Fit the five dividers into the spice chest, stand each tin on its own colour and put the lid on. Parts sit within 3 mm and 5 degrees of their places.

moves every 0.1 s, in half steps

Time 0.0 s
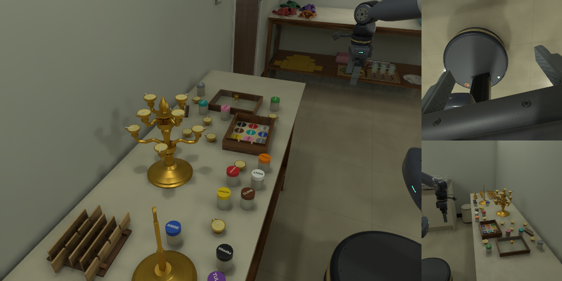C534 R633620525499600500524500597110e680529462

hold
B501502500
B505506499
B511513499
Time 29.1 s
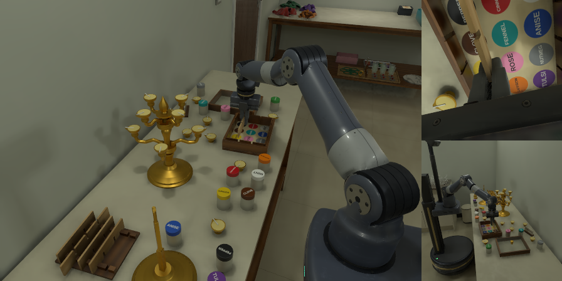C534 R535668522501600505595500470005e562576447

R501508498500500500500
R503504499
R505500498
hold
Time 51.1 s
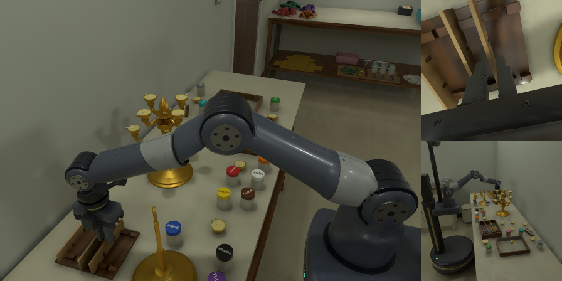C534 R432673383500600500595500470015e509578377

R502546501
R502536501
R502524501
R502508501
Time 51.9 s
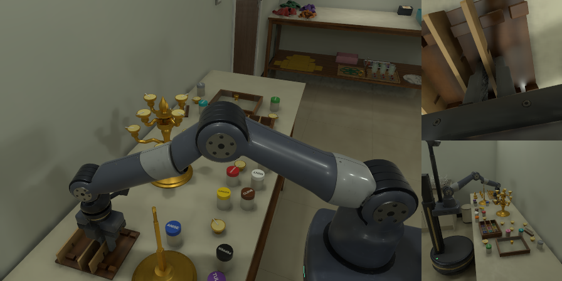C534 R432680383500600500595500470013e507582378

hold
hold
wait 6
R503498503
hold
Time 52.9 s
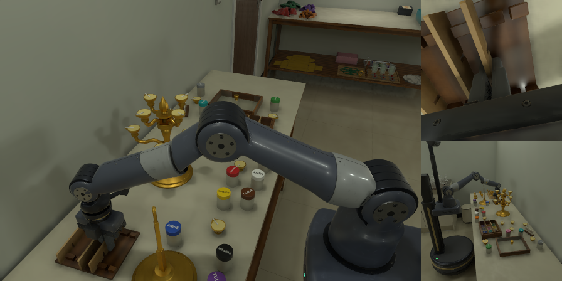C534 R432681383500600500595500470004e507582378

hold
hold
R502472501
R506442500
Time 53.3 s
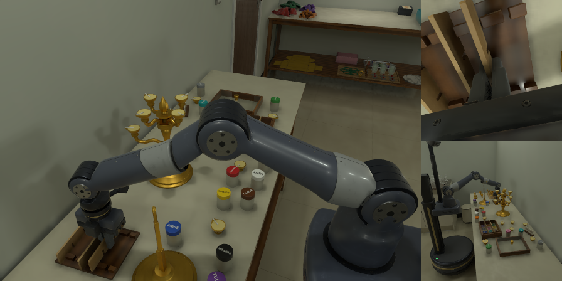C534 R432677383500600500595500470004e508581378

R519412506500496500500
R538400513501490498500
R571418527500484500500
R604452537500478500500
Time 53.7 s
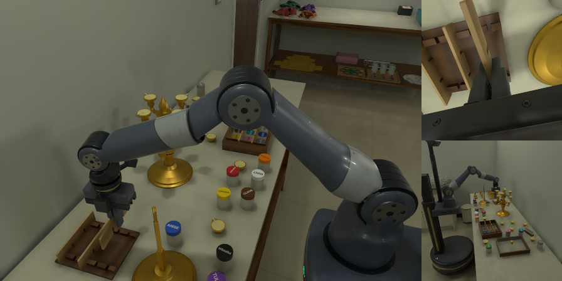C534 R444659387499600500598501479004e517565379

R618478545500472500500
R620492550501466498500
R618500556501464498500
R615500562499464497500
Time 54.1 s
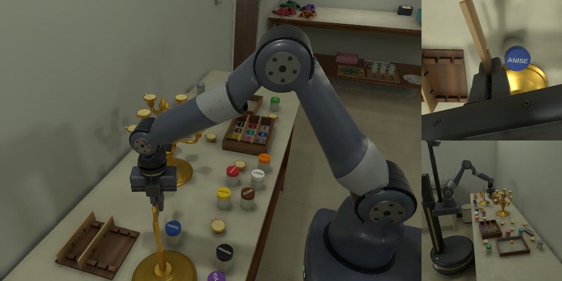C534 R470658398499600500600501505004e533548383

R612500569499464497500
R608500574500464500500
R603500580500462500500
R599498585501462498500
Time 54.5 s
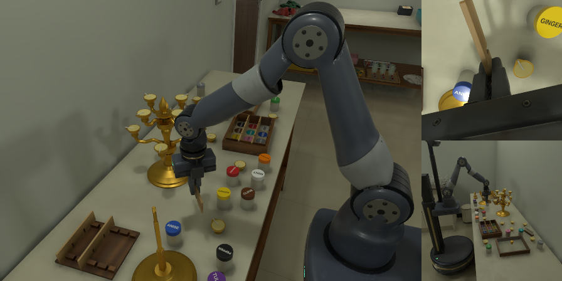C534 R493658414499600500595501532004e547540390

R595498592501462498500
R590500597500462500500
R583500600500464500500
R577498604503464499500
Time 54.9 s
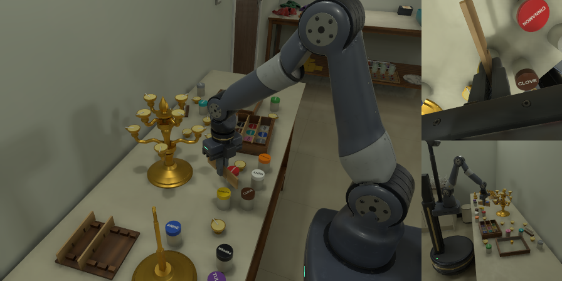C534 R512657435499600500582501557004e557537398

R572500611503462499500
R566500615500462500500
R559500621500462500500
R553500620501464498500
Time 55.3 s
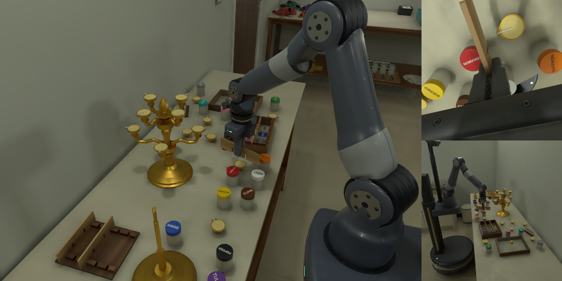C534 R526658460499600499563501578004e562540409

R543498623503464499500
R539498628502464501500
R535500628500466500500
R529500626500470500500
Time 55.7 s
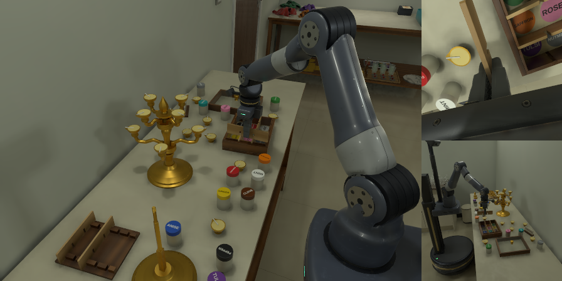C534 R534658484499600499543501590004e565548424

R521502614503478499500
R515504601503484499500
R511512574502490501500
R508516544
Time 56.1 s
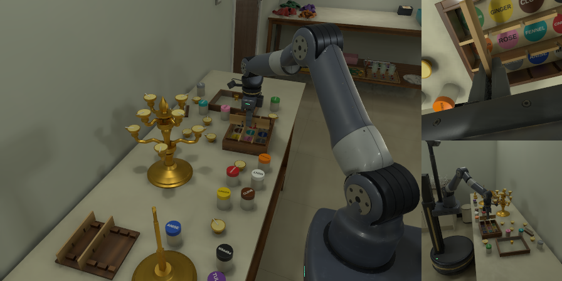C534 R538659506500600499531501595004e565560437

R501510518
R500502504
hold
hold
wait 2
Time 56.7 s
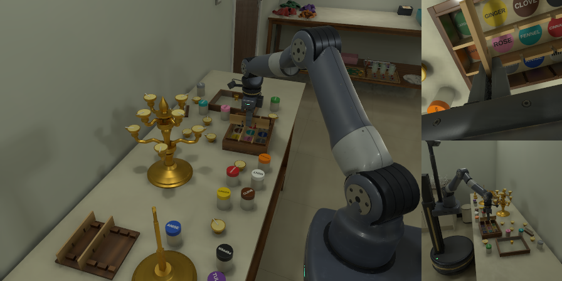C534 R538661508499600500531500595004e565562439

R500498496
hold
R499498497
hold
hold
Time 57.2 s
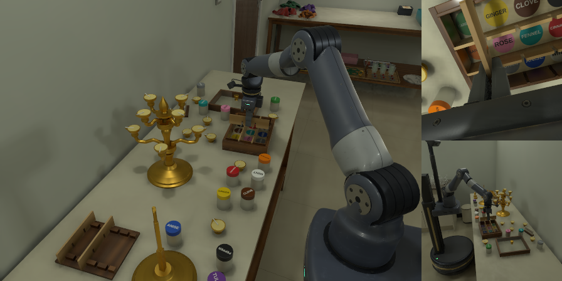C534 R538661508499600500531500595004e565562439

R500524496500498500500
R497544492502498501500
R498538495
R501520498
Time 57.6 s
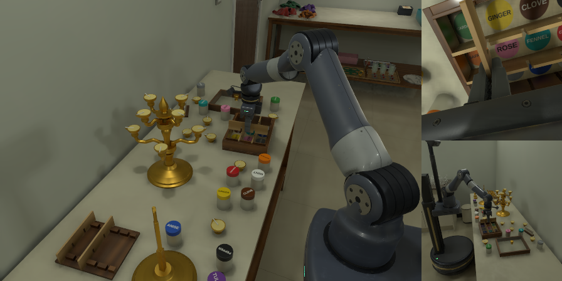C534 R537667507499600501530499595004e564564440

R501512498
R501508498
R501504498
R502502501
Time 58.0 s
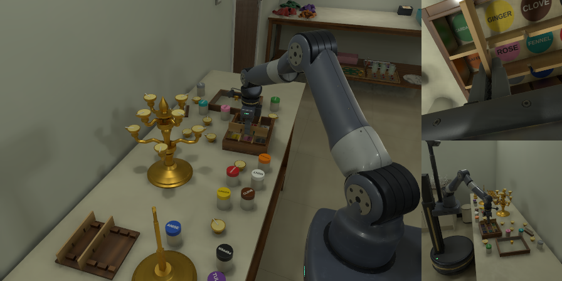C534 R537669507498600501530499595004e564565441

R504502501
R504502501
hold
R501498503
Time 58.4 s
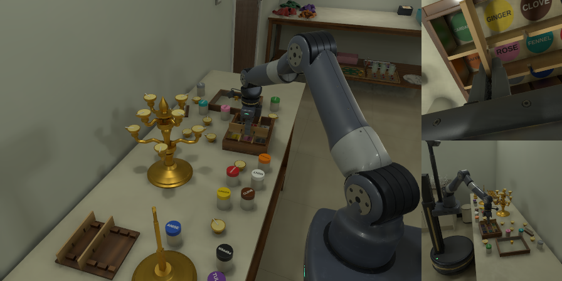C534 R538670507499600500530500595004e564565441

R500502504
R499504504
hold
hold
hold
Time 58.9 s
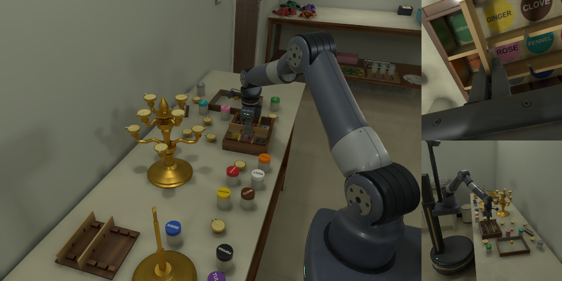C534 R537670508499600500530500595004e564566441

R499506502502500505500
R500510500504500510500
R503510499
R505510498
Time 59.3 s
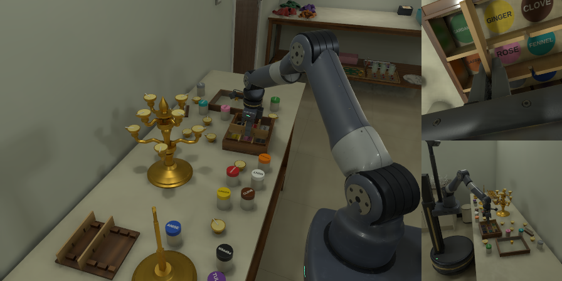C534 R538671507495600502530500595004e565565441

R503504497501500496500
R501504498500500494500
R500512500498500495500
R498520499497500497500
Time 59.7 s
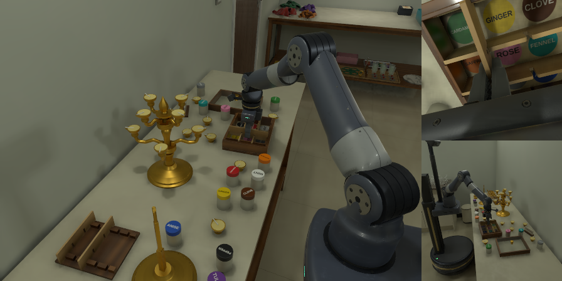C534 R538674507498600501530499595004e564566442

R498524499499500497500
R498524499
R500530500
R500522500
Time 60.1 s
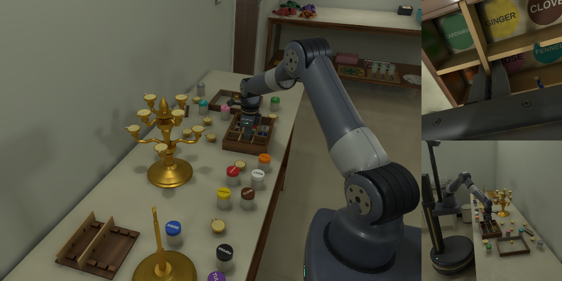C534 R538679507499600501530500595004e563570444

hold
hold
hold
R500504500501500503511
hold
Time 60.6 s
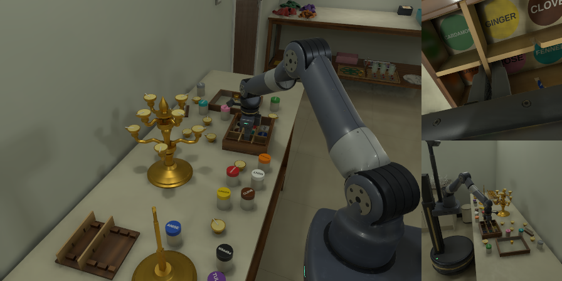C534 R538679507499600501530499595005e563570444

hold
R501498498500500500500
R501482498
R501460498
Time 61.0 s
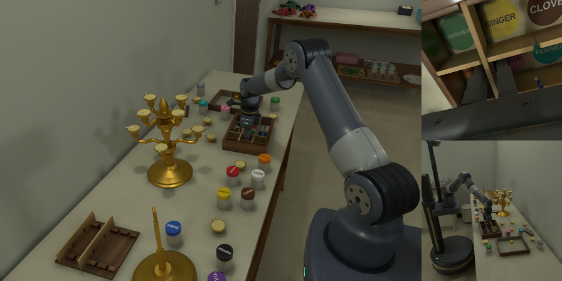C534 R538678508499600501530499595015e563570444

R500432494
R499408482
R496418451500496500500
R492460408500488500500
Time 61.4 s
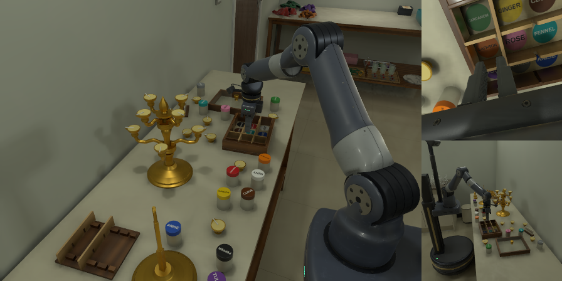C534 R537663503499600501529499596015e565559436

R485488382500480500500
R482496372500476500500
R478498373500472500500
R473500375500468500500
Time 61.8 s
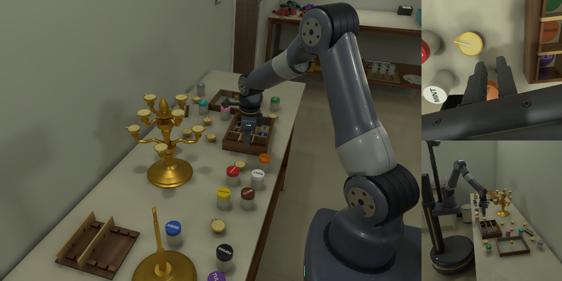C534 R532661473499600502508498600015e564546421

R467500379500464500500
R462500381500464500500
R455500383500464500500
R446500383500464500500
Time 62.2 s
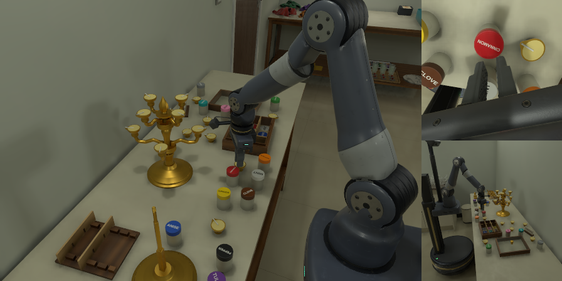C534 R523661446499600502481497598015e561539407

R438498387499464502500
R433498393499464502500
R423500396499464502500
R417500402500464500500
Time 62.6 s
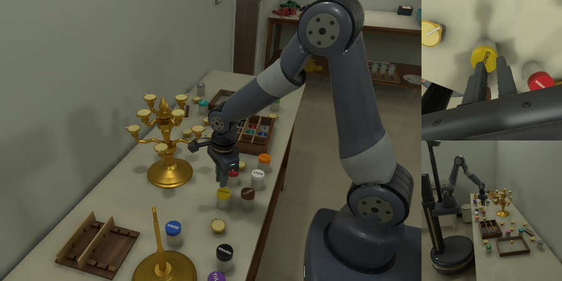C534 R507661423498600502455497589015e555537395

R411500410500464500500
R404500416499464502500
R397498424499464502500
R392498431499464502500
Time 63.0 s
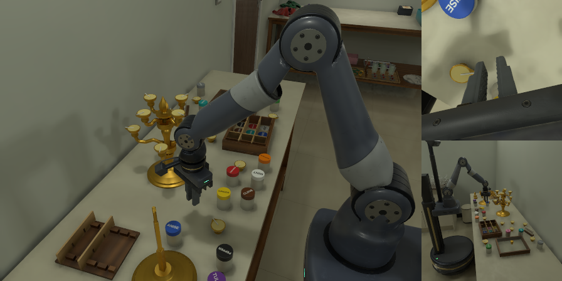C534 R489661407497600502435496576015e545540387

R388500436499464502500
R385500443499464502500
R384498451499464502500
R380498456499464502500
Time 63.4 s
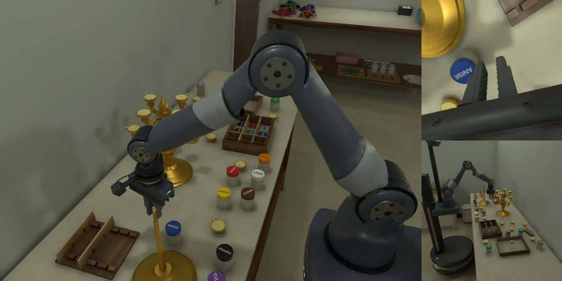C534 R460661393496600501415496552015e531550382

R381498463499468502500
R379498469499470502500
R385502475499476504500
R396510480499482504500
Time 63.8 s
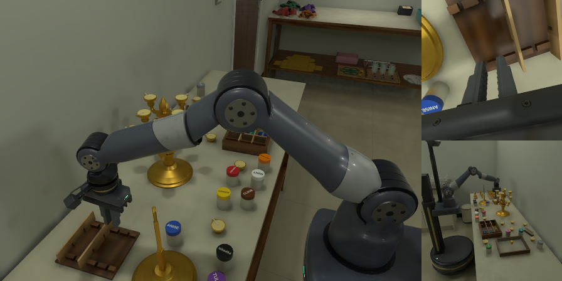C534 R434662387495600500406495533015e516567379

R422518486499488502500
R452526491
R479522498501498503500
hold
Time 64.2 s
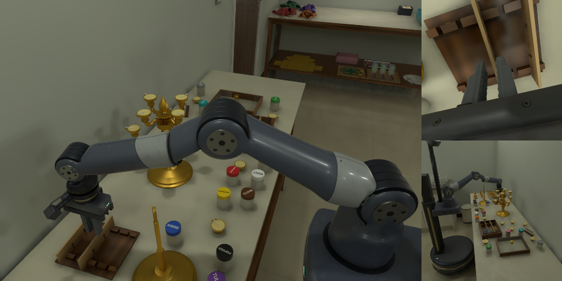C534 R425667385495600500404495529015e508581378

R499500502
hold
R502498501
hold
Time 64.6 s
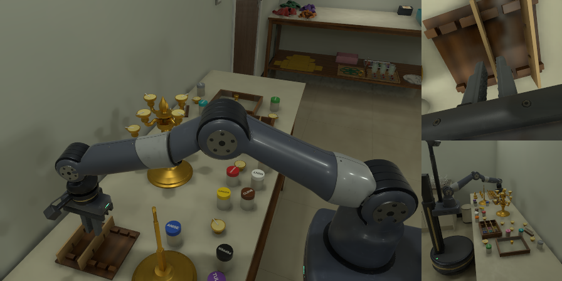C534 R425667385494600500405495529015e508581378

hold
R503498503
R505496504
hold
hold
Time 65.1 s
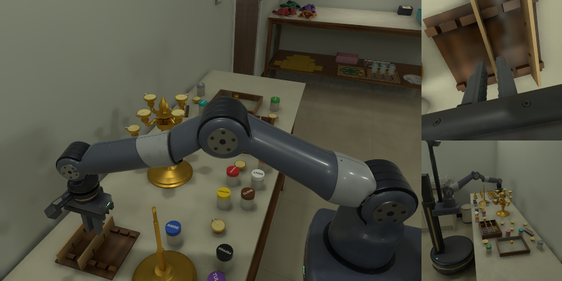C534 R425667385494600500405494529015e508581379

hold
R501516498
R500534496500502500500
R500546496
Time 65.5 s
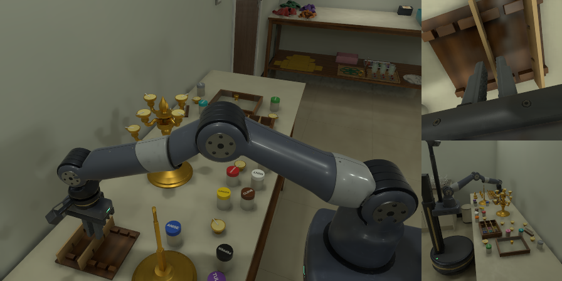C534 R425672385495600500405495530015e507583378

R500548500
R502542501
R502530501
R502516501
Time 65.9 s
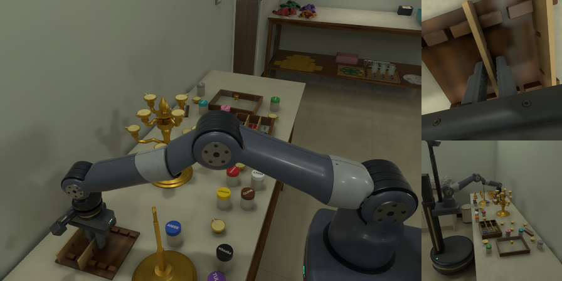C534 R424680385495600500405495530015e505588378

hold
hold
R502498501500500500485
hold
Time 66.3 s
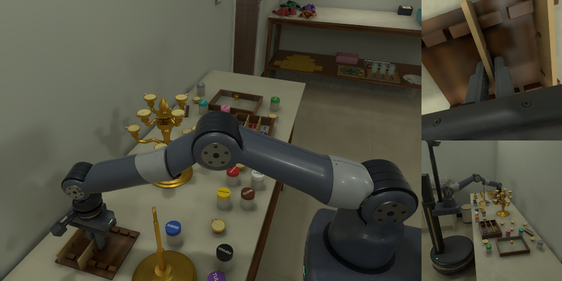C534 R424680385494600500405495530007e505588378

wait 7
R502500501
hold
hold
R504474500
R506444500
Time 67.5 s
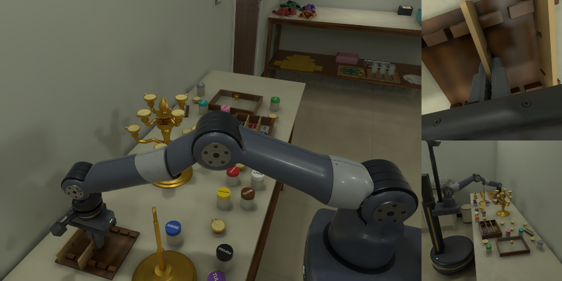C534 R425679385495600500405495530004e506587378

R514408502500502500500
R528388505500506500500
R557392514500514500500
R586420522498518499500
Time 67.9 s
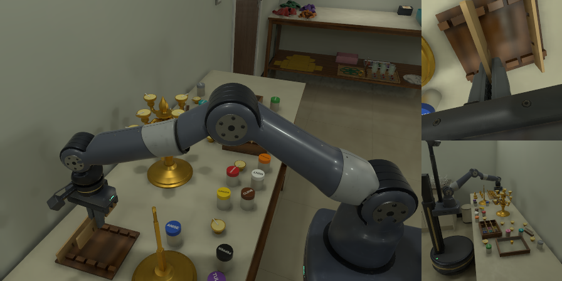C534 R431658386494600501407494535004e514570378

R608452531498522499500
R621480538499528497500
R621496542499530497500
R621500549501530498500
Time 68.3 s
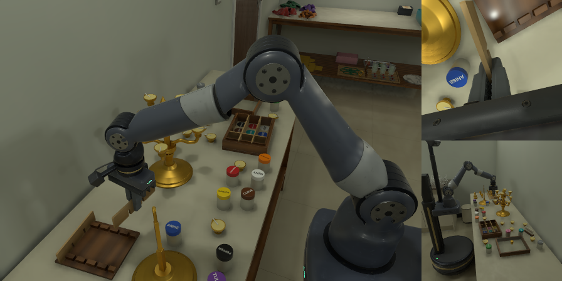C534 R456652393495600501415495553004e531550381

R621500553501532498500
R619500559499532497500
R616500566499532497500
R609500572499532497500
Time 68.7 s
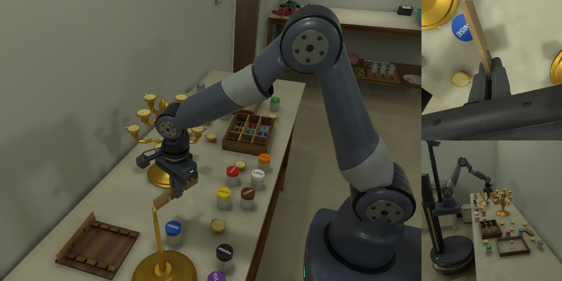C534 R481652406496600501430496572004e546539386

R606498579501532498500
R600498583501532498500
R596500588499532497500
R591500595499532497500
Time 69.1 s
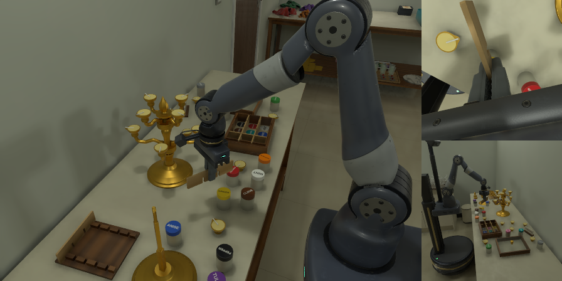C534 R504652423497600501450497587004e558535391

R584500601500532500500
R579500605500532500500
R572500611501532498500
R566500615501532498500
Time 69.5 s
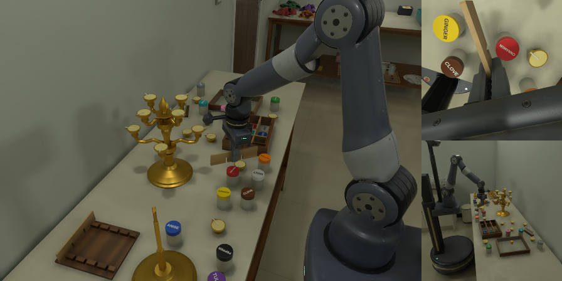C534 R521652445497600501473498596004e565535400

R560500619501532498500
R553498620499532497500
R543498623501532498500
R539500628500532500500
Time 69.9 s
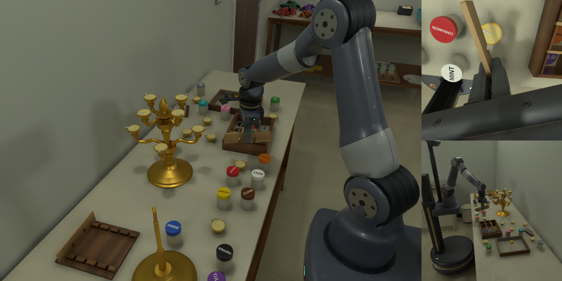C534 R533652471498600501497499600004e567540414

R533500627500532500500
R528500628500530500500
R521500629500526500500
R516502625500524500500
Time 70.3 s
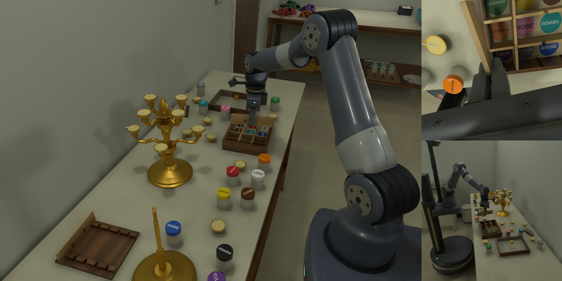C534 R539652499498600500519501598004e568552431

R512516610503518499500
R509532590503514499500
R505540556
R501536524
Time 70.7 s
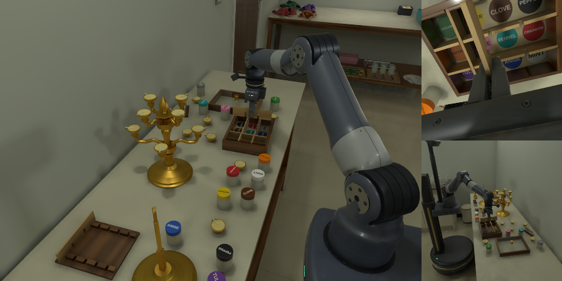C534 R542658519499600500530500595004e567568444

R500520504502500501500
hold
hold
R499498497
hold
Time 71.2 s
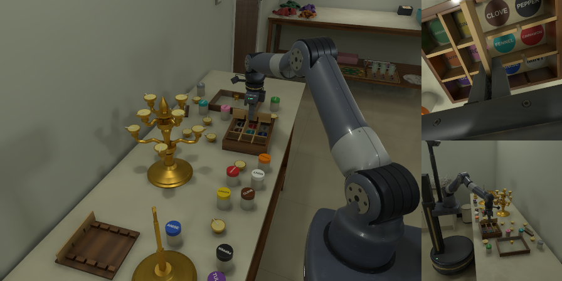C534 R542661520499600501530500595004e567570445

hold
R499498497
R498498495
hold
R501498498
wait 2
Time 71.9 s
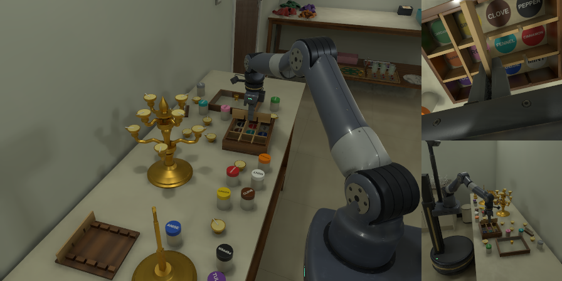C534 R541661520499600501530500595004e567570445

R501522498
R501542498
R501540498502500501500
R501520498
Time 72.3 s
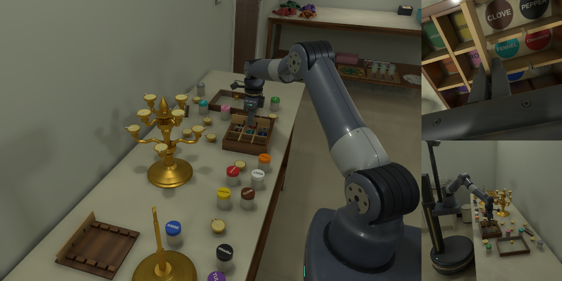C534 R541667520499600500530500595004e566572447

R501512498
R501508498
R500504500
R502502501
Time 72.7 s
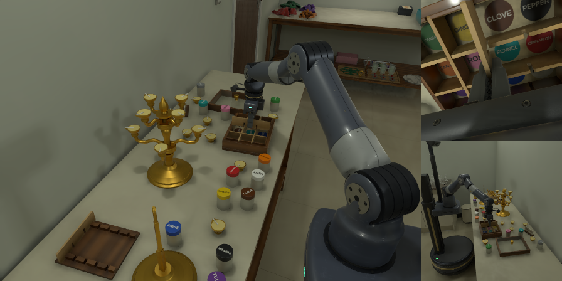C534 R541670520498600501530499595004e566573447

hold
R501498503
hold
R503498503
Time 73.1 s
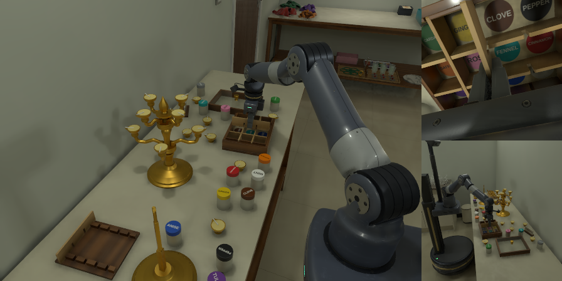C534 R541670520498600501530500595004e566574447

R500500504
R500502504
hold
R501500503
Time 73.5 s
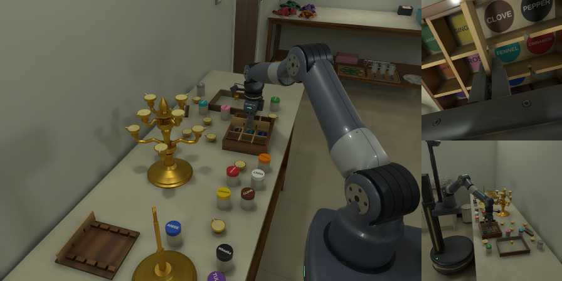C534 R541670520498600501530500595004e566574448

R501500503
hold
R501500503
R499504502502500505500
R500508500505500509500
R505504498503500508500
